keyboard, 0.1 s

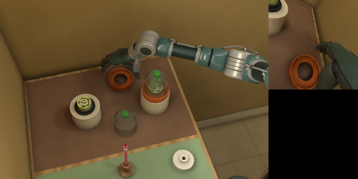R -52 1097 816, 1 100 0, -96 1 28, 96, tips 15 -25 116, 21 118 117, 4 118 118, -12 119 114, -28 115 94. Base. Camera 2013, 0 83 56, 100 0 0

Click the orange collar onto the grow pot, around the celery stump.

> a1 f9 thumb 0 4 3 index 0 -6 3 middle 0 -4 3 ring 0 -4 2 little 0 -4 3
